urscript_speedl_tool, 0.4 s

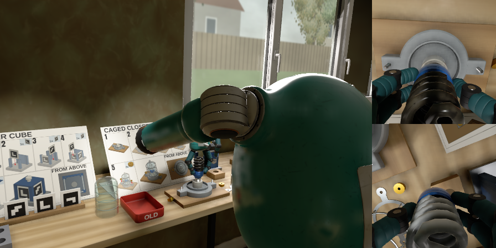R 140 374 1281, 0 100 -2, -25 2 97, 37, tips 0 -27 145, 12 27 146, -12 27 146. L 61 403 1109, -1 100 1, -84 -1 -54, 37, tips 0 28 145, 12 -25 146, -12 -27 146. Base. Camera 512, 0 19 98, 100 -3 0

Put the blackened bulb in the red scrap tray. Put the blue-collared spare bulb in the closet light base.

speedl(in_tool([0.000, 0.000, 0.000, 0.00, 0.00, 0.00]), a=5) # right
rq_move(210) # right
set_thumb([0.000, 0.000, 0.000]) # right
set_index([0.000, 0.000, 0.000]) # right
set_middle([0.000, 0.000, 0.000]) # right
speedl(in_tool([-0.001, 0.000, -0.088, 0.00, 0.00, 0.00]), a=5) # left
rq_move(211) # left
set_thumb([0.000, 0.000, 0.000]) # left
set_index([0.000, 0.000, 0.000]) # left
set_middle([0.000, 0.000, 0.000]) # left
set_base([0.000, 0.000, 0.000])
